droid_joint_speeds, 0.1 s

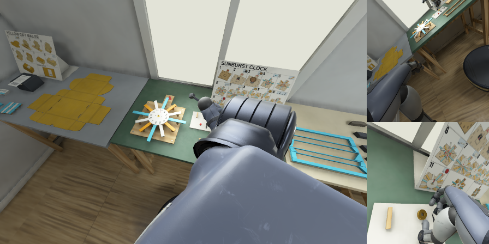R joints -15 12 36 107 -15 -86 66, 265 -572 31, 0 0 -100, -14 -99 0, 21, tips 17 22 107, 17 73 108, 6 44 74, -10 40 66, -22 39 60. L joints -46 56 51 122 103 -85 -63, 284 399 232, 0 0 -100, -35 94 0, 96, tips 15 29 113, 21 -122 113, 4 -123 115, -12 -123 111, -29 -118 91. Torso joints 789. Base. Head -54 55. Camera 92 -59 699, 34 -46 -82, -81 -59 0

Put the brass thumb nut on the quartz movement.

[-0.08, 0.05, -0.02, -0.02, 0.10, 0.05, 0.14, 0.77, 0.000, 0.000, 0.000, 0.000, 0.000, 0.000, 0.000, 0.000, 0.000, 0.000, 0.000, 0.000, 0.000, 0.000, 0.000, 0.00, 0.00, 0.02, 0.01, 0.01, -0.01, 0.02, 0.00, 0.000, 0.000, 0.000, 0.000, 0.000, 0.000, 0.000, 0.000, 0.000, 0.000, 0.000, 0.000, 0.000, 0.000, 0.000, -0.007, 0.000, 0.000, 0.00, 0.00, 0.00]
